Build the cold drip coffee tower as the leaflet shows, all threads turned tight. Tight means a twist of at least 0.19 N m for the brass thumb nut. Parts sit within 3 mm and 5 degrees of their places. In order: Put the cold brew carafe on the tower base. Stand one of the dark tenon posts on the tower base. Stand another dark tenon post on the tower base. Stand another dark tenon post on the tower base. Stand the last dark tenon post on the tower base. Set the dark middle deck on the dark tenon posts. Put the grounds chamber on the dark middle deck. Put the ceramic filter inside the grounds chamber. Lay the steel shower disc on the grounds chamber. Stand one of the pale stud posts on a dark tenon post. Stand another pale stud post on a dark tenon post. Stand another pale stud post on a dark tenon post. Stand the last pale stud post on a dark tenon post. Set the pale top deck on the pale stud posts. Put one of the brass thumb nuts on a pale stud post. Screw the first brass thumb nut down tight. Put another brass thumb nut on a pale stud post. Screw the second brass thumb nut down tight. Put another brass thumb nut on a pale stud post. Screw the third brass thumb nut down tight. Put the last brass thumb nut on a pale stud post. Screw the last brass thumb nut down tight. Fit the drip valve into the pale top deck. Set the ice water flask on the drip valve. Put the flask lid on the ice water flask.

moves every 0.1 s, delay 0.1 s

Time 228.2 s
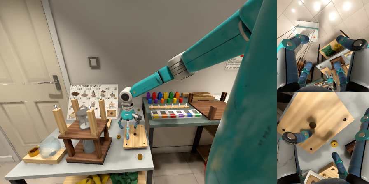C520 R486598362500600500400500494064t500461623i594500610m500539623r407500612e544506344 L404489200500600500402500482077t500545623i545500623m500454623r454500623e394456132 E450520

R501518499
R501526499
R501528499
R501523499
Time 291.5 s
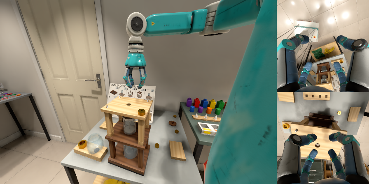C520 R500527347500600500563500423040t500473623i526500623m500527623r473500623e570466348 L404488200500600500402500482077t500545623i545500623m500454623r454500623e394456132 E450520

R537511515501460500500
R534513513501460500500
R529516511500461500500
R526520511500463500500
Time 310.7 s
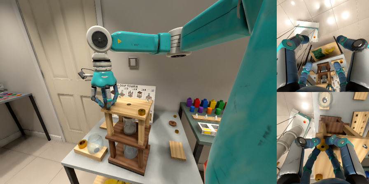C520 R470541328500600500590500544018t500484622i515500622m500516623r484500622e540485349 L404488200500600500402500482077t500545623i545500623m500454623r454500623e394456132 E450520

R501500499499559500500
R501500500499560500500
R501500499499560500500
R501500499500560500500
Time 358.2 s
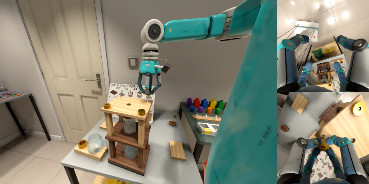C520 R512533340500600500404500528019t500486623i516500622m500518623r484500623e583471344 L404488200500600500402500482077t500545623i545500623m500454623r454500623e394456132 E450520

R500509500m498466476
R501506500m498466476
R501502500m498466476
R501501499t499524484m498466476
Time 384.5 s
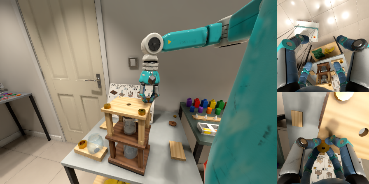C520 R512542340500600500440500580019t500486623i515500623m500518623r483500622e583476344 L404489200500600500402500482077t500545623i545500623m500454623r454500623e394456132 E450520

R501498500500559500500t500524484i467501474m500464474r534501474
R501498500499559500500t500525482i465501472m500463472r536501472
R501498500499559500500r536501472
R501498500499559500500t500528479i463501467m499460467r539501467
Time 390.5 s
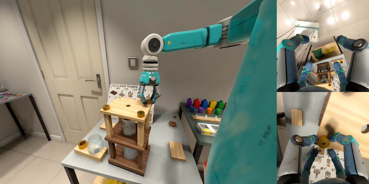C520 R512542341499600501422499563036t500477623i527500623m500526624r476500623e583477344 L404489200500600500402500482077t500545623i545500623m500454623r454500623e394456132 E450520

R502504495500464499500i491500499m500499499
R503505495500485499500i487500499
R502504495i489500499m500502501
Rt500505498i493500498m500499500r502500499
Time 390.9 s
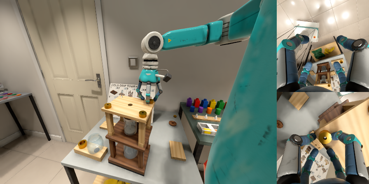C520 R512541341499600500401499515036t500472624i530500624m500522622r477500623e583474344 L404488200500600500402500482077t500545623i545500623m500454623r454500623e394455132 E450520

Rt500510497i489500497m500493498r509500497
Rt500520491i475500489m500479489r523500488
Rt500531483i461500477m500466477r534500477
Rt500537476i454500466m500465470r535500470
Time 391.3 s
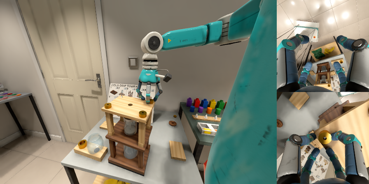C520 R512541341499600500401499514030t500472624i529500623m500515620r485500620e583475344 L404488200500600500402500482077t500545623i545500623m500454623r454500623e394455132 E450520

Rm500476479r523500480
R501503496500517500500m500477481
R502503496499540500500r522500481
R501503495498555501500
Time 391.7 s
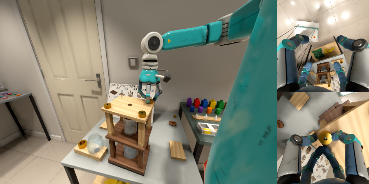C520 R512541341500600501402500522015t500476623i530500623m500505615r495500614e583475344 L404488200500600500402500482077t500545623i545500623m500454623r454500623e394455132 E450520

R501504497499561500500t500524483i453500467m500476479r524500480
R501501498500561500500t500513492i478500484m500474478r525500479
R501501497499561500500i478500483
R501501496499561500500t500487510i511500509m500509508r491500508
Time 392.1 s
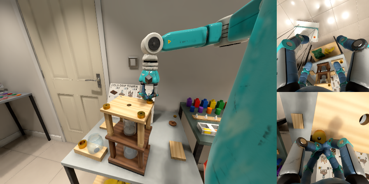C520 R512541341500600500449500586000t500495613i506500614m500505615r495500615e583476344 L404488200500600500402500482077t500545623i545500623m500454623r454500623e394455132 E450520

R501502496499558500500t500489509i509500509m500507508r492500508
R500503496499537500500t500491508i507500507m500505506r494500506
R499504496500515500500t500493507i501500503m500500502r500500503
R499504496t500494507i498500502m500496501r503500501
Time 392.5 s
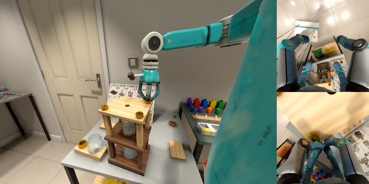C520 R512541341500600500521500598002t500496617i512500622m500511623r488500622e583476344 L404488200500600500402500482077t500545623i545500623m500454623r454500623e394455132 E450520

Rt500495506i497500501m500495500r504500500
R500499499500500500500t500496505i496500501m500495500r506500500
Rt500498504i495500500m500494499r506500499
Rt500499503i494500500r507500499
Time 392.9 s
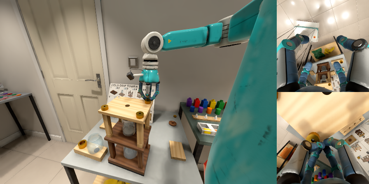C520 R512540342500600501524499597000t500497620i511500623m500508624r490500624e584476344 L404488200500600500402500482077t500545623i545500623m500454623r454500623e394455132 E450520

Rt500500502i493500499
Rt500503498i487500493m500486492r515500492
Rt500513491i474500482m500473481r528500480
R501501498t500507496i484500490m500482490r519500489
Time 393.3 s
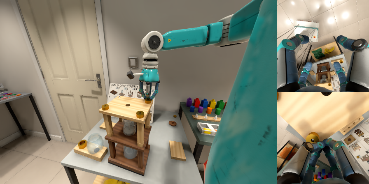C520 R512540342499600501524499597000t500497622i508500624m500507624r492500625e584476344 L404488200500600500402500482077t500545623i545500623m500454623r454500623e394455132 E450520

R501500499t500501500i493500496m500491496r509500495
R501499501m500492496
R501499502i493500497
R501499503t500500499i493500496r509500495
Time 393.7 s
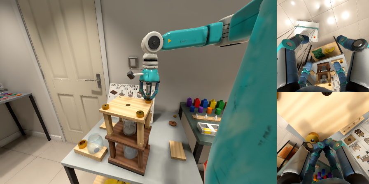C520 R512540343500600501524499597000t500498622i509500624m500507625r492500625e584476344 L404488200500600500402500482077t500545623i545500623m500454623r454500623e394455132 E450520

R501498504
R501497504i493500496
R501497504r509500496
R501497504
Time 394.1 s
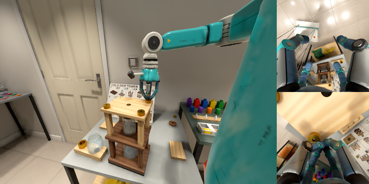C520 R512540345500600500524500597000t500497621i509500624m500506625r492500625e584475344 L404488200500600500402500482077t500545623i545500623m500454623r454500623e394455132 E450520

R500497504m500492496
R500494503
R500491501
R501487500r508500496
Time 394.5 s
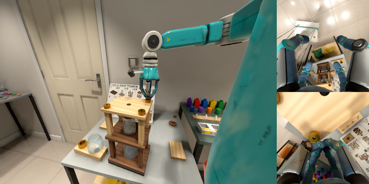C520 R512538346500600500524500597000t500497621i509500624m500506625r492500625e584475344 L404488200500600500402500482077t500545623i545500623m500454623r454500623e394455132 E450520

R501484498
R501488498i494500497
R500494498
R500498499
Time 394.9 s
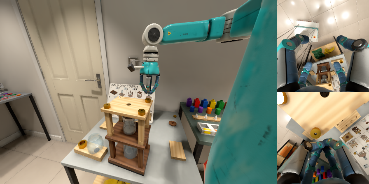C520 R512534346500600501524499597000t500497621i509500624m500506625r492500625e584472343 L404488200500600500402500482077t500545623i545500623m500454623r454500623e394455132 E450520

hold
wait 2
R500494498500498500500t500500499i495500497m500493496r507500496
R500490496500494500500t500492501i502500499m500502498r498500498
R500492496500481500500t500481502i514500500m500514499r486500499
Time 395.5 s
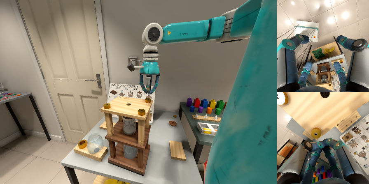C520 R512533345500600500523500597000t500496621i509500624m500506625r492500625e584472343 L404488200500600500402500482077t500545623i545500623m500454623r454500623e394455132 E450520

R500496496500466500500t500477502i519500500m500521499r480500499
R500498495500454500500
R500499493500447500500
R500500492501445500500i504500500r495500500
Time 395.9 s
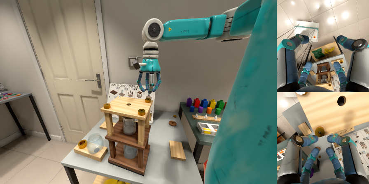C520 R512531344499600500479500598033t500475623i524500624m500522623r476500624e584472343 L404488200500600500402500482077t500545623i545500623m500454623r454500623e394455132 E450520

R500501493501447500500m500502500r499500500
R500501495500453499500
R500501496500462499500
R499505496500473500500i499500499
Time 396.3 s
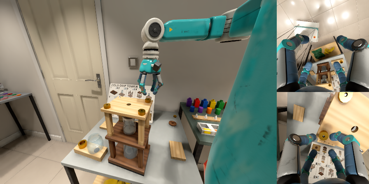C520 R512532341500600500417500555041t500473623i528500624m500527623r472500624e584473344 L404488200500600500402500482077t500545623i545500623m500454623r454500623e394455132 E450520

R500509495500483500500t500501500r501500499
R500506497500492500500
hold
R500499500
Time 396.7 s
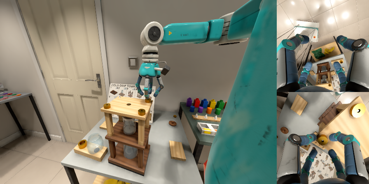C520 R511535339500600499404501530041t500473623i527500623m500527623r473500623e583475344 L404488200500600500402500482077t500545623i545500623m500454623r454500623e394455132 E450520

hold
hold
R501507499
R501514499
R501515500
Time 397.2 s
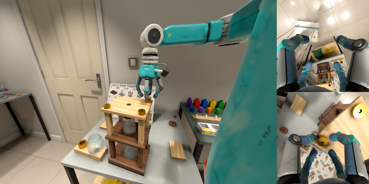C520 R511537339500600499404500530040t500474623i527500623m500527623r473500623e583475344 L404488200500600500402500482077t500545623i545500623m500454623r454500623e394455132 E450520

R501511500
R501506499
hold
hold
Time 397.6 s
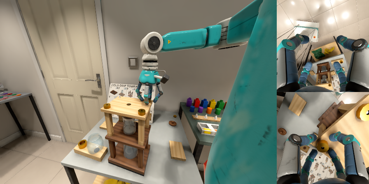C520 R512541339500600499405501530040t500474623i527500623m500527623r473500623e583478344 L404488200500600500402500482077t500545623i545500623m500454623r454500623e394455132 E450520

hold
R500498501
R499497502
R499497502
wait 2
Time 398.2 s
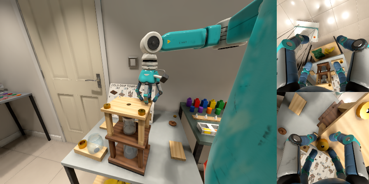C520 R511541340500600499404501530040t500474623i527500623m500527623r473500623e583478344 L404488200500600500402500482077t500545623i545500623m500454623r454500623e394455132 E450520

hold
Rt500504500i495500500m500495500r504500500
hold
Rt500504500m500495500r504500500
Rt500504500i495500500m500495500r505500500
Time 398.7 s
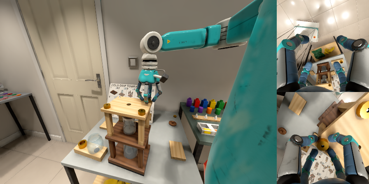C520 R511541340500600499404500530033t500477623i523500623m500524623r476500623e583478344 L404488200500600500402500482077t500545623i545500623m500454623r454500623e394455132 E450520

Rt500504500i495500500m500495500
Rt500504500i495500500m500495500r505500500
Rt500504500i495500500m500494500r505500500
Rt500504500i495500500m500494500r505500500
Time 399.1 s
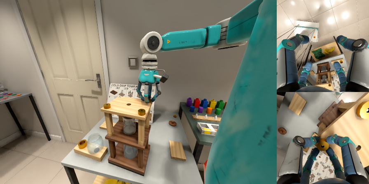C520 R511541340500600499405500530025t500481623i519500623m500519624r480500623e583478344 L404488200500600500402500482077t500545623i545500623m500454623r454500623e394455132 E450520

Rt500501500i498500499m500498499r501500499
Rt500513494i480500489m500480489r519500490
Rt500524484i465500474m500465473r534500475
Rt500531475i458500460m500458459r541500462
R501499500500512500500t500530476i460500462m500459461r540500463
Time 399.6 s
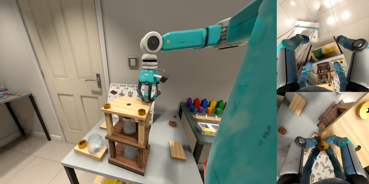C520 R511541340500600499404501530020t500483623i516500623m500516623r483500622e583478344 L404488200500600500402500482077t500545623i545500623m500454623r454500623e394455132 E450520

R501499500500534500500t500529477r539500464
R501498499500549500500t500528478i460500463r539500465
R501498499500554500500e500498500
R500498500500555500500
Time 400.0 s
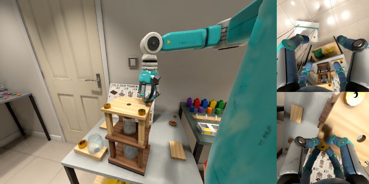C520 R511541340500600500425500566018t500484622i516500622m500516622r484500622e583478344 L404488200500600500402500482077t500545623i545500623m500454623r454500623e394455132 E450520

R500498500499556501500
R501499500499556501500
R501499499499555500500
R501498499500530500500
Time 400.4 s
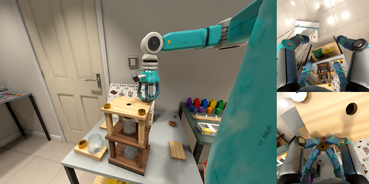C520 R511541340499600500497500600018t500484622i516500622m500516622r484500622e583478344 L404488200500600500402500482077t500545623i545500623m500454623r454500623e394455132 E450520

R501498499500485500500
R501498499500453500500
R500497499501442500500
R500497499501454500500
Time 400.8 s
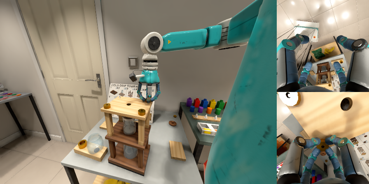C520 R511541340499600500491500600018t500484622i516500622m500516622r484500622e583478344 L404488200500600500402500482077t500545623i545500623m500454623r454500623e394455132 E450520

R500497499500477500500
R500499500
R500502500
R501503499
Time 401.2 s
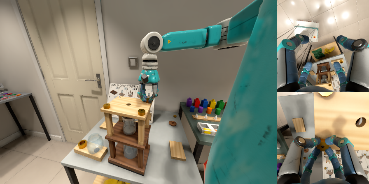C520 R511541340499600500451500587018t500484622i516500622m500516622r484500622e583478344 L404488200500600500402500482077t500545623i545500623m500454623r454500623e394455132 E450520

R501503499
R501503499500513500500
R501503499499537500500
R501503499499554500500
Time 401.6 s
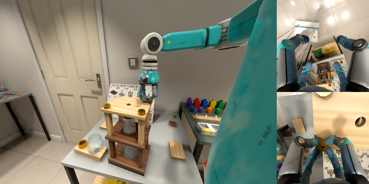C520 R511541340499600500457499590018t500484621i516500622m500516622r484500622e583478344 L404488200500600500402500482077t500545623i545500623m500454623r454500623e394455132 E450520

R501503499498559500500
R501503499498559500500
R501503499499560500500
R501503499499560500500e500502500
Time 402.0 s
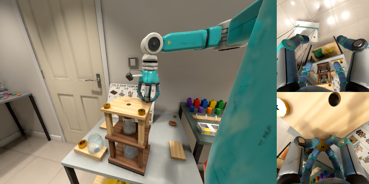C520 R511541340499600500536500593018t500484621i516500622m500516622r484500622e583479344 L404488200500600500402500482077t500545623i545500623m500454623r454500623e394455132 E450520

R501503499499560500500
R501503499499560500500
R501503499499560500500
R501503499499560501500
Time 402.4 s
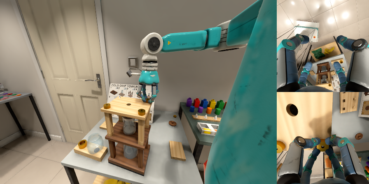C520 R511542340499600501595500532018t500484621i516500622m500516622r484500622e583480344 L404488200500600500402500482077t500545623i545500623m500454623r454500623e394455132 E450520

R501503499499560501500
R501503499499560500500
R501503499498560500500
R501502499499547500500m500460463
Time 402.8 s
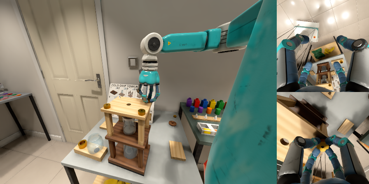C520 R511542340500600502585501448018t500484621i516500622m500516622r484500622e583481344 L404488200500600500402500482077t500545623i545500623m500454623r454500623e394455132 E450520

R501500499500524500500
R501499499
hold
hold
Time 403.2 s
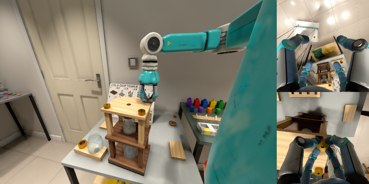C520 R511541340500600501556501417018t500484621i516500622m500516622r484500622e583482344 L404488200500600500402500482077t500545623i545500623m500454623r454500623e394455132 E450520

hold
hold
hold
R501501499
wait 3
R500500500499512500500
R500500500499525500500e500497501
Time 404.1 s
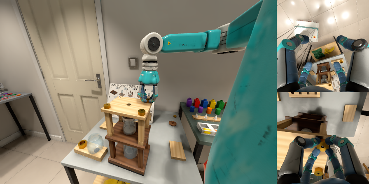C520 R511541340500600501555501416018t500484621i516500622m500516622r484500622e583482344 L404488200500600500402500482077t500545623i545500623m500454623r454500623e394455132 E450520

R501500499500530501500
R501500499500528501500
R500501499500518500500
hold
